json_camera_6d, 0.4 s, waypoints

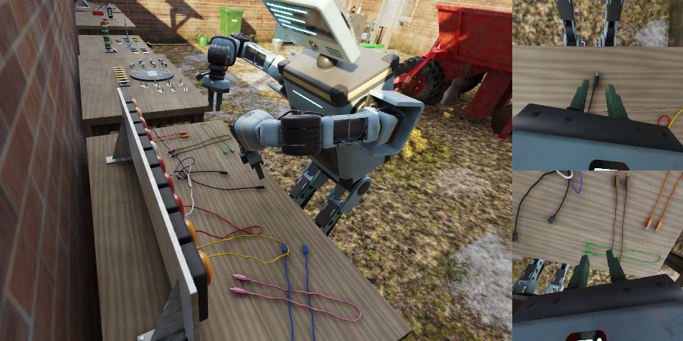R -179 -274 1174, -15 84 52, -79 -42 44, 32. L 14 9 1055, 29 72 63, 26 57 -78, 32. Base. Camera 686, 9 -82 -57
{"right": {"position": [-0.179, -0.274, 1.174], "rotation": [-0.590, 0.348, -0.729, -0.793, -0.417, 0.444], "gripper": 0.032}, "left": {"position": [0.014, 0.009, 1.055], "rotation": [0.923, -0.385, 0.020, 0.257, 0.574, -0.777], "gripper": 0.032}, "base": [0.000, 0.000, 0.000]}

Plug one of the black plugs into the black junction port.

{"right": {"position": [-0.180, -0.273, 1.173], "rotation": [-0.590, 0.348, -0.728, -0.793, -0.416, 0.444], "gripper": 0.032}, "left": {"position": [0.011, 0.063, 1.092], "rotation": [0.847, -0.520, -0.110, 0.250, 0.573, -0.781], "gripper": 0.032}, "base": [0.000, 0.000, 0.000]}
